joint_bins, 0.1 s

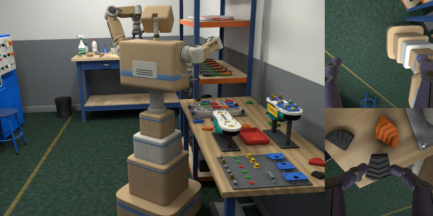R joints 100 3 -109 112 -69 0 13, 299 -77 57, 3 1 -100, -100 -9 -3, 36, tips 0 -26 146, 0 27 146. L joints -3 147 30 108 -83 59 -139, 286 373 383, 0 0 -100, 0 -100 0, 126, tips 0 75 146, 0 -74 147. Torso joints 483. Base. Camera -1619 -1163 649, 79 54 -30, 56 -83 -2

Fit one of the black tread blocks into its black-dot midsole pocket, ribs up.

133 128 124 142 130 126 174 44 128 128 128 128 128 128 128 128 128 128 128 128 128 255 128 128 128 128 128 128 128 128 128 128
